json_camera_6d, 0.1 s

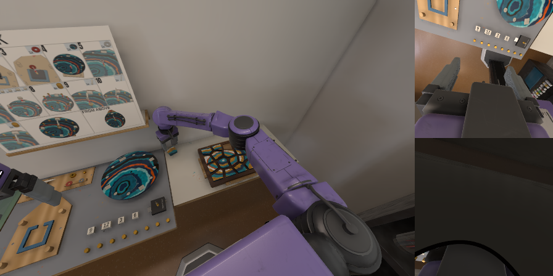R -200 37 741, -8 62 78, 74 -49 47, 56. L -388 150 292, 0 69 73, 90 -31 30, 94. Base. Camera 627, 0 -69 -72
{"right": {"position": [-0.200, 0.037, 0.741], "rotation": [-0.672, -0.613, 0.415, 0.736, -0.491, 0.466], "gripper": 0.056}, "left": {"position": [-0.388, 0.150, 0.292], "rotation": [-0.431, -0.654, 0.622, 0.903, -0.312, 0.297], "gripper": 0.094}, "base": [0.000, 0.000, 0.000]}

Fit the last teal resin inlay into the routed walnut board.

{"right": {"position": [-0.200, 0.040, 0.744], "rotation": [-0.672, -0.614, 0.414, 0.736, -0.491, 0.466], "gripper": 0.056}, "left": {"position": [-0.388, 0.150, 0.292], "rotation": [-0.431, -0.655, 0.621, 0.903, -0.312, 0.297], "gripper": 0.094}, "base": [0.000, 0.000, 0.001]}
